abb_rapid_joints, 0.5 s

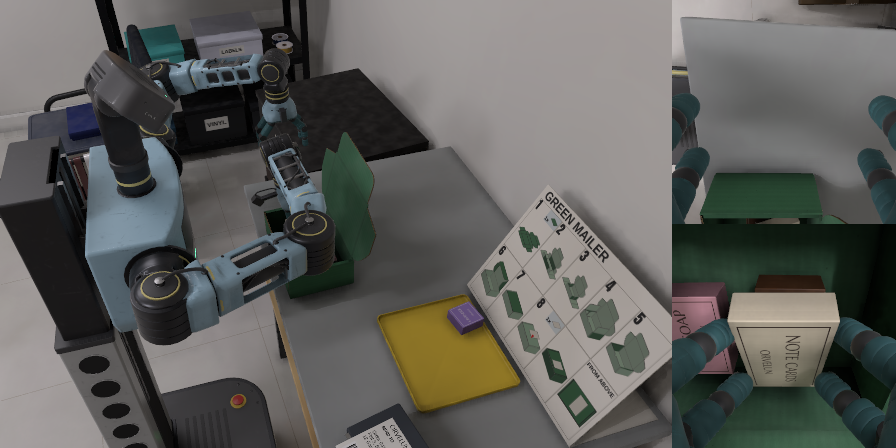R joints 87 -14 -91 81 77 -91 2, 374 162 860, 17 -1 -99, -3 100 -1, 53, tips 19 -34 131, 19 34 131, -19 27 130, -19 -28 131. L joints 69 89 -57 115 93 -100 -151, 390 408 936, 3 1 -100, 100 6 3, 95, tips 18 56 131, 19 -56 131, -19 -56 131, -19 56 131. Torso joints 607. Base. Camera 173 -907 1815, 20 72 -66, 96 -28 -2
T_ROB_R: MoveAbsJ [87.1,-13.6,-90.6,80.7,77.3,-90.6,2.3], vmax, fine, tool0;
T_ROB_R: g_MoveTo 52.5;
T_ROB_R: Set_thumb [18.6,-34.3,131.0];
T_ROB_R: Set_index [18.6,34.4,131.4];
T_ROB_R: Set_middle [-18.6,27.2,130.4];
T_ROB_R: Set_ring [-18.6,-27.8,130.6];
T_ROB_L: MoveAbsJ [68.9,89.1,-57.3,115.1,93.1,-99.5,-150.5], vmax, fine, tool0;
T_ROB_L: g_MoveTo 95.3;
T_ROB_L: Set_thumb [18.3,55.7,130.8];
T_ROB_L: Set_index [18.6,-55.8,131.4];
T_ROB_L: Set_middle [-18.6,-55.7,131.2];
T_ROB_L: Set_ring [-18.6,55.8,131.4];
Set_torso [607.4];
Set_base [0.0,0.0,0.0];

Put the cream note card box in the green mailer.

T_ROB_R: MoveAbsJ [84.7,-13.8,-93.2,79.1,75.3,-87.6,1.5], vmax, fine, tool0;
T_ROB_R: g_MoveTo 35.8;
T_ROB_R: Set_thumb [18.6,-21.7,128.1];
T_ROB_R: Set_index [18.6,13.3,127.0];
T_ROB_R: Set_middle [-18.6,14.1,126.9];
T_ROB_R: Set_ring [-18.6,-14.3,127.3];
T_ROB_L: MoveAbsJ [69.3,88.5,-56.9,114.2,93.3,-100.4,-150.8], vmax, fine, tool0;
T_ROB_L: g_MoveTo 95.6;
T_ROB_L: Set_thumb [18.4,55.9,130.8];
T_ROB_L: Set_index [18.6,-56.3,131.3];
T_ROB_L: Set_middle [-18.6,-56.3,131.0];
T_ROB_L: Set_ring [-18.6,55.8,131.3];
Set_torso [602.1];
Set_base [-0.1,0.1,0.0];
